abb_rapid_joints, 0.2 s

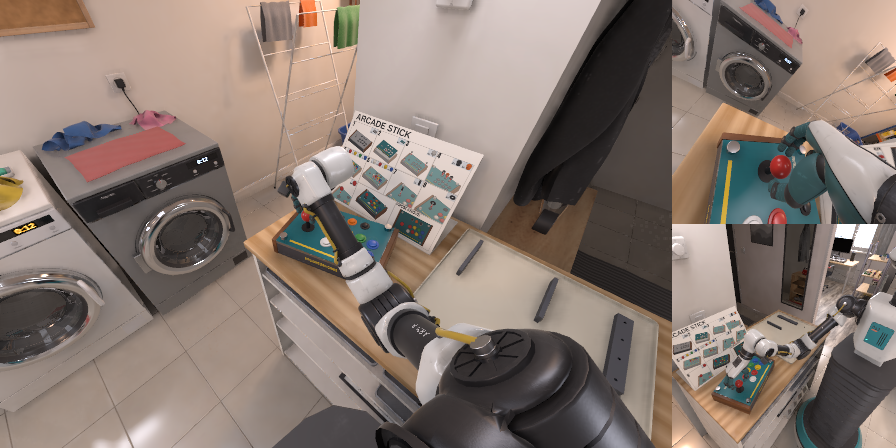R joints 32 20 98 17 -91 5, 563 -347 112, -1 -1 -100, 100 -7 -1, 43, tips 15 18 124, 24 75 125, 6 76 125, -10 40 64, -22 40 57. Torso joints 364. Base. Head -38 42. Camera 71 -55 611, 57 -45 -69, -61 -79 1
MoveAbsJ [32.0,19.7,98.0,16.8,-91.4,5.5], vmax, fine, tool0;
g_MoveTo 42.5;
Set_thumb [14.9,18.1,124.0];
Set_index [24.0,75.4,125.1];
Set_middle [6.3,75.9,125.1];
Set_ring [-9.8,39.7,64.0];
Set_little [-22.1,40.1,57.0];
Set_torso [364.3];
Set_base [0.0,0.0,0.0];
Set_head [-37.9,42.0];

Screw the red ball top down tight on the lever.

MoveAbsJ [34.3,27.5,93.4,41.3,-90.9,-17.2], vmax, fine, tool0;
g_MoveTo 42.8;
Set_thumb [14.9,17.8,124.0];
Set_index [24.0,75.2,125.1];
Set_middle [6.3,76.0,125.1];
Set_ring [-9.7,39.4,65.4];
Set_little [-22.0,40.1,58.0];
Set_base [-0.1,0.0,0.0];
